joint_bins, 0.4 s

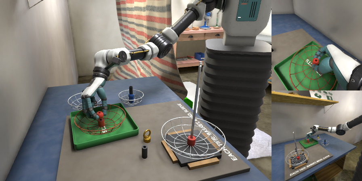R joints 33 37 58 45 -54 15, 592 -528 931, 20 35 -91, 87 -50 0, 21, tips 15 30 124, 24 65 125, 7 66 125, -10 42 56, -22 41 51. Torso joints 433. Base. Camera 1127 -207 1290, -87 -29 -40, -31 95 -2

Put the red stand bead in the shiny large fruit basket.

122 133 183 115 91 166 15 128 128 128 128 127 128 127 127 128 128 129 127 128 128 128 128 128 128 128
